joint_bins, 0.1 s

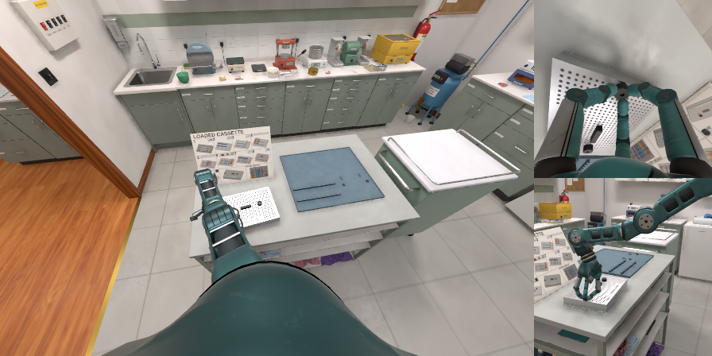R joints -30 47 34 7 -109 16, 513 254 60, 19 4 -98, 95 25 20, 18, tips 0 -19 152, 14 8 151, -14 8 151. Torso joints 810. Base. Camera 107 3 840, 63 2 -78, 3 -100 0

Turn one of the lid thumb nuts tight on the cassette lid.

129 123 138 145 136 171 5 128 128 128 128 128 128 127 128 128 128 128 128 128
